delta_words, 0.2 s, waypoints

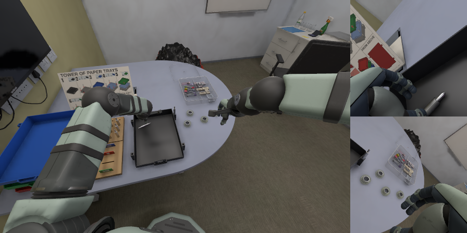R 181 398 343, 0 100 0, 9 0 100, 30, tips 13 18 105, 20 60 105, 5 61 105, -9 34 55. L -191 645 539, 1 100 0, 53 0 -85, 26, tips 13 -20 104, 20 -59 105, 5 -59 105, -8 -34 55. Base. Camera 707, 0 75 66, 100 0 0

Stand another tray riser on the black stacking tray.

R right 0 open 1t500500500i500500500m500500500r500500500 L left 1 down 1 away 2 tipaway 0t500500500i500501500m500501500r500500500 B500500500
